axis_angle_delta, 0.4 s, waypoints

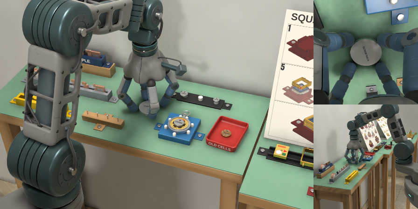R 458 -338 18, 0 0 -100, -19 98 0, 57, tips 0 -38 158, 38 0 158, 0 38 157, -38 0 157. Camera -573 -354 847, 78 0 -63, -4 -100 -5

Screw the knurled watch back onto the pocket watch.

position: 0.0 0.0 0.0; gripper: 4.1; thumb: 0.0 0.8 0.0; index: -0.6 0.0 0.0; middle: 0.0 -0.5 0.0; ring: 0.8 0.0 0.0
